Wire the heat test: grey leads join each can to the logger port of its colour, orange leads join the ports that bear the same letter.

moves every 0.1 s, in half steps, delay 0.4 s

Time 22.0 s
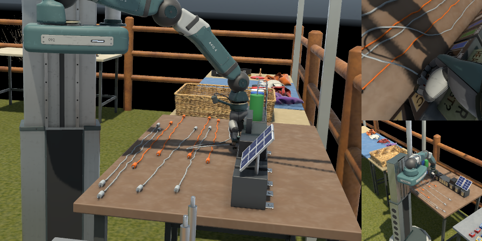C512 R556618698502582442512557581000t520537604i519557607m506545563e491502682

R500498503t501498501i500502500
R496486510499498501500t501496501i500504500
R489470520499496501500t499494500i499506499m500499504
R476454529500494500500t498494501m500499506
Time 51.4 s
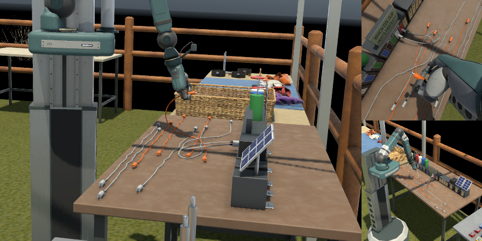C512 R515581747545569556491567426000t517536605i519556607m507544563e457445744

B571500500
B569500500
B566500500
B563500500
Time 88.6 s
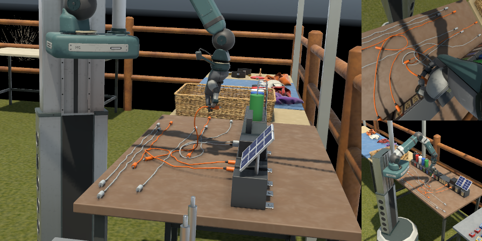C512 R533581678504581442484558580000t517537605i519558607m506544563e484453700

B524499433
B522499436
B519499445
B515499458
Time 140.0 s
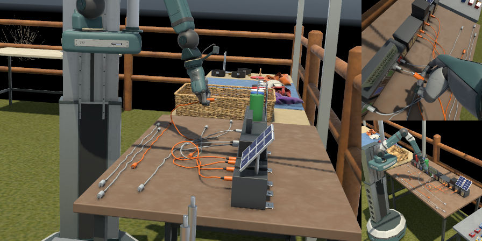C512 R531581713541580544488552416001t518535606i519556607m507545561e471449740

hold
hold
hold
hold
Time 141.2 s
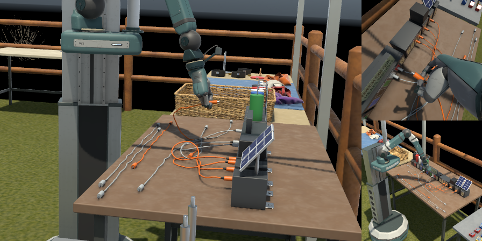C512 R533582705541580544488552416001t518535606i519556607m507545561e473450732

R522600468499504499500t503513493i502488492
R529600466498504496500t503515492i501485490
R534578475t503517490i503484488
R538546483499500499500t502520488i504482487
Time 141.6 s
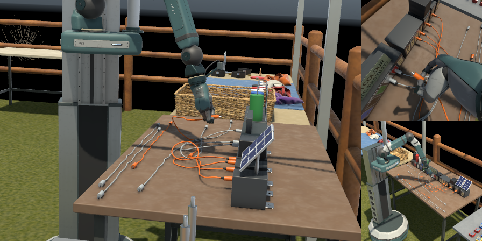C512 R535596701542580543487552416001t518535606i520556608m507545562e478462727

R529522489499498499500t503521487i505481486
R520510494t502520488i504482487
R513502495t503517491i504484489
R506500497t502513493i503487491m500500499
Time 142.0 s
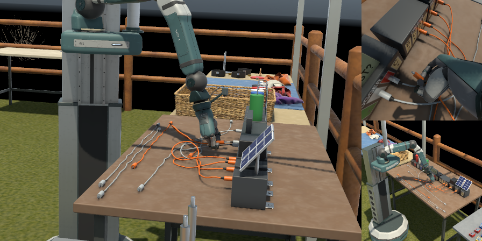C512 R542616695544580541486552416000t519535605i519556607m507545562e484483723

R504500498t501509496i502490494
Ri502491495
Rt501509496
hold
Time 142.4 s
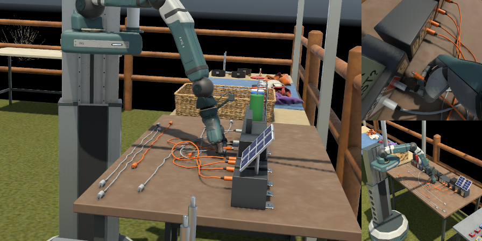C512 R547619694544579542487552415000t519536605i519556607m507545562e485489723

hold
hold
hold
hold
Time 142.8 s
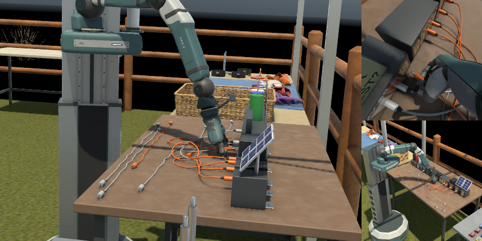C512 R548619693544579542487552415001t519535606i519557607m507545561e485490723

hold
hold
hold
hold
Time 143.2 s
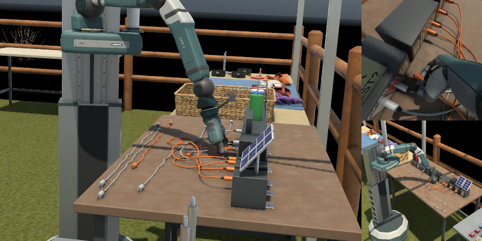C512 R548619693544579542487552415001t519535606i519557607m507545561e485490723

hold
hold
hold
hold
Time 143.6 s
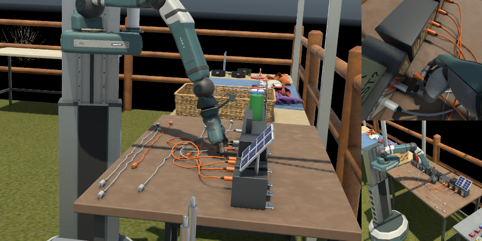C512 R548619693544579542487552415001t519535606i519557607m507545561e485490723

hold
hold
hold
R503496497503492508500
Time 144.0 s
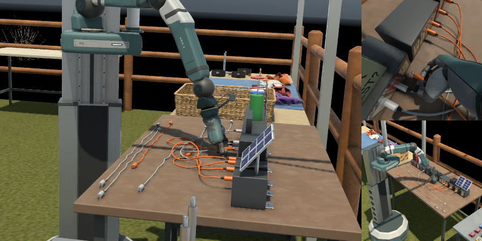C512 R548619693544579542487552415001t519535606i519557607m507545561e485490723

R508492494505482518500
R511490491508480521500
R510490493508482518500
R508492494505488513500
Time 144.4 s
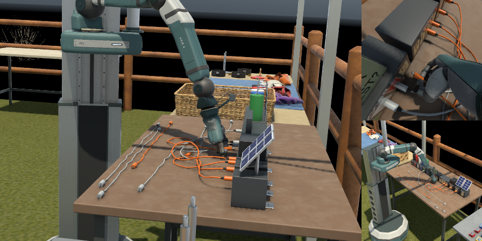C512 R548619693544579542487552415001t519535606i519557607m507545561e485490723

R506498497
R507500498
R510498498
R511500500
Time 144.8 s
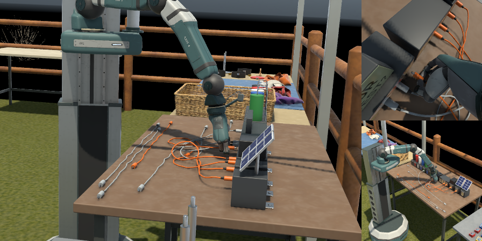C512 R549618692527582550491554416001t519535606i519557607m507545561e485493723

R510500498
R507500498
Rt502512494i502489493m500500501
Rt503514492i502486491
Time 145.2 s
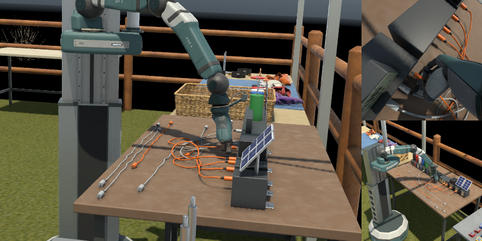C512 R550617692524582552491555417001t519535606i519557607m507545561e485495723

R503498500499500499500t503516491i502484489
Rt503518490i501482487
Rt504520488i504481486
Rt504521487i505480485
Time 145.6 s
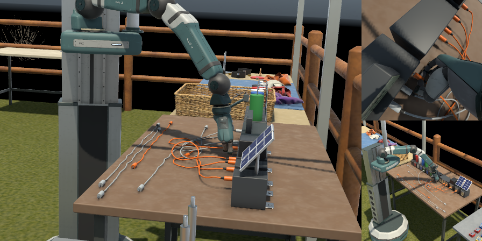C512 R551618692524582552491555417001t518535606i521557607m507545562e485497723

R503500500
R507498498
R511498500
R514498499
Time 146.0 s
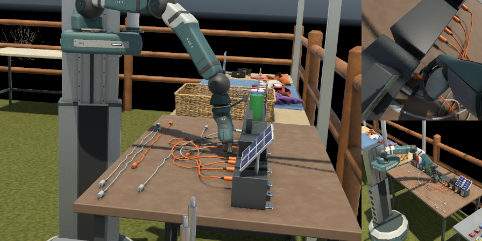C512 R552617692525582551491555417000t518536605i519556607m507545562e485496723

R515496498500500500500
R517496499
R517496499
R514496499
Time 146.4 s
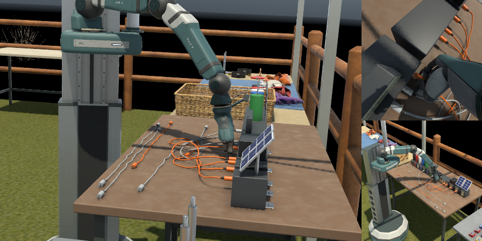C512 R552618692524582551491555417000t518536605i519556607m507545562e486497723

hold
hold
R504498498500500500500t502511495i502489494
R497498500t501500500i500499500
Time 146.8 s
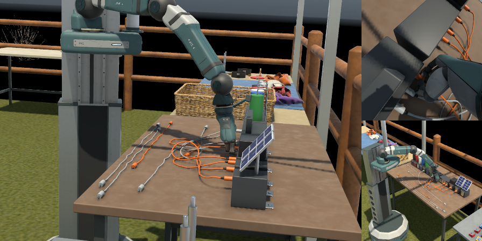C512 R554617692524582552490555417000t518536605i519557607m507545562e486498724

R497498500t500498500i500502500
R496496499t500496500i500503499
R488484492500502500500t499493500i499506499m500499503
R478470485t499494501i499507499m500499506
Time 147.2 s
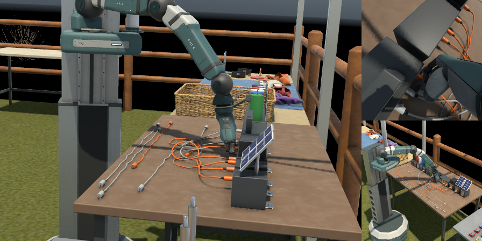C512 R554617692525582552490555417000t518536605i519557607m507545562e486498724

R464454480499500499500t500498501i499504501m500500506
R451444485494494497500m500500506
R450448516491478495500m500500505
R456458547484460493500m500499505
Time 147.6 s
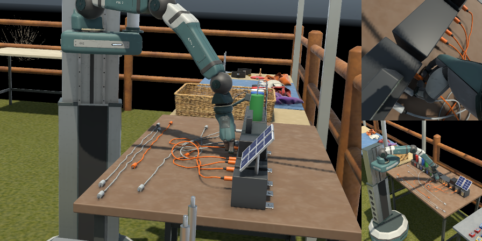C512 R552616691525582551490555417007t518531605i518561607m507545563e485496723

R475474567483450492500
R494488577481448494500
R504496578481446494500
R506498576480446492500
